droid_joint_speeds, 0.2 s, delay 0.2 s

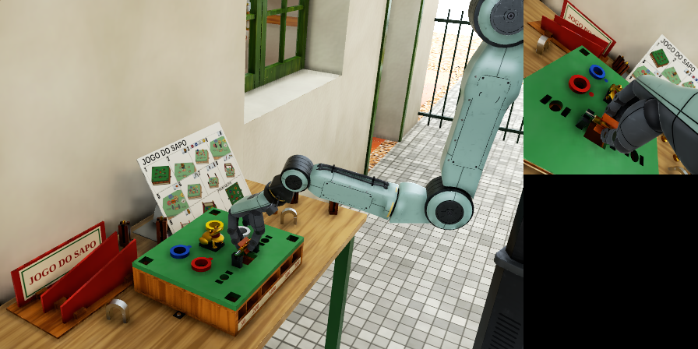R joints -35 -2 101 -11 -64 18, 495 267 137, 1 0 -100, 95 32 1, 9, tips 19 42 148, 30 70 149, 8 69 149, -14 52 67. Torso joints 834. Base. Camera -362 990 857, 68 -61 -42, -65 -76 4

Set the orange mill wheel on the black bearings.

[0.00, 0.00, -0.07, 0.00, 0.06, 0.01, 1.00, 0.000, 0.000, 0.000, 0.000, 0.000, 0.000, 0.000, 0.000, 0.000, 0.000, 0.000, 0.000, 0.000, 0.000, 0.000, 0.00]
